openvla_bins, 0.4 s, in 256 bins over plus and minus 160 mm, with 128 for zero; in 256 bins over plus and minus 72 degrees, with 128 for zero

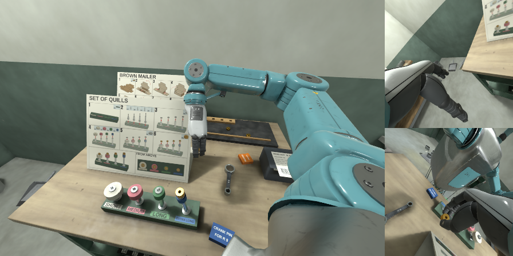R 19 66 445, 0 80 60, -7 60 -80, 13, tips 16 31 124, 24 59 125, 7 61 125. L -465 227 213, 0 80 59, 72 41 -56, 96, tips 15 12 123, 21 -106 124, 4 -106 125. Base. Head -46 36. Camera 1309, 0 -81 -59

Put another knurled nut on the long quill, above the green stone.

77 145 80 128 89 99 0 128 128 128 128 128 128 128 128 128 128 128 128 128 128 128 255 128 128 128 128 128 128 128 128 128 128 128 128 128 128
